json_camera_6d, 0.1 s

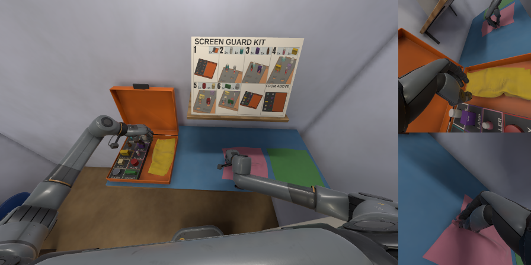R 168 174 765, 2 64 77, 4 -77 64, 0, tips 16 37 125, 24 52 125, 6 51 126, -13 48 121. L -287 47 721, 4 57 82, -85 46 -28, 22, tips 17 -27 124, 25 -66 124, 6 -66 125, -14 -66 121. Base. Head -5 50. Camera 717, 0 -64 -77
{"right": {"position": [0.168, 0.174, 0.765], "rotation": [-0.999, -0.014, 0.040, 0.037, -0.766, 0.642], "gripper": 0.000, "thumb": [0.016, 0.037, 0.125], "index": [0.024, 0.052, 0.125], "middle": [0.006, 0.051, 0.126], "ring": [-0.013, 0.048, 0.121]}, "left": {"position": [-0.287, 0.047, 0.721], "rotation": [0.533, 0.681, -0.502, -0.845, 0.457, -0.277], "gripper": 0.022, "thumb": [0.017, -0.027, 0.124], "index": [0.025, -0.066, 0.124], "middle": [0.006, -0.066, 0.125], "ring": [-0.014, -0.066, 0.121]}, "base": [0.000, 0.000, 0.000], "head": [-0.087, 0.874]}

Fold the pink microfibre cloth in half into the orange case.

{"right": {"position": [0.168, 0.171, 0.762], "rotation": [-0.999, -0.014, 0.040, 0.037, -0.766, 0.642], "gripper": 0.000, "thumb": [0.018, 0.051, 0.120], "index": [0.023, 0.045, 0.123], "middle": [0.006, 0.045, 0.124], "ring": [-0.013, 0.048, 0.121]}, "left": {"position": [-0.286, 0.047, 0.719], "rotation": [0.540, 0.665, -0.515, -0.840, 0.463, -0.284], "gripper": 0.028, "thumb": [0.017, -0.022, 0.124], "index": [0.025, -0.071, 0.124], "middle": [0.006, -0.071, 0.125], "ring": [-0.014, -0.071, 0.121]}, "base": [0.000, 0.000, 0.000], "head": [-0.085, 0.873]}
